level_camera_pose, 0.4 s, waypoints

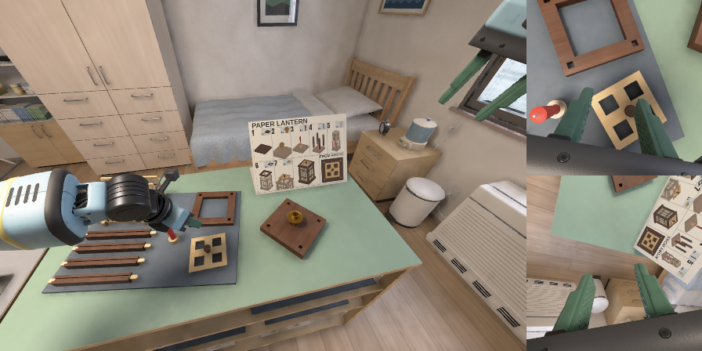R 317 113 301, 0 94 34, -73 -23 65, 44. L -209 460 332, 23 89 40, 87 0 -50, 46. Base. Camera 607, 0 66 75, 100 0 0
R579528325500594534427477565044 L448615333523589540587500450046 B500500500

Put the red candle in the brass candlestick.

L425616330522588542589499454046
